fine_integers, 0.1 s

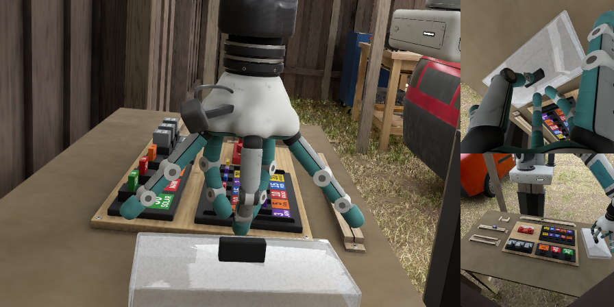R 488 554 943, 0 0 -100, 8 -100 0, 29, tips 0 -23 146, 111 -36 131, 13 18 146, -13 18 146, -113 -37 129. Base. Camera 518 1090 1153, -3 -96 -26, -100 0 8
48832,55360,94268,31343,1295,-6,2929,0,-2310,14649,11109,-3611,13083,1320,1821,14632,-1314,1807,14642,-11315,-3675,12883,0,0,0

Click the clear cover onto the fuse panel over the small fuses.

48878,55405,93630,31374,1354,22,2997,0,-2298,14697,11368,-3698,12821,1304,1826,14632,-1327,1845,14658,-11228,-3619,12996,3,-2,-1
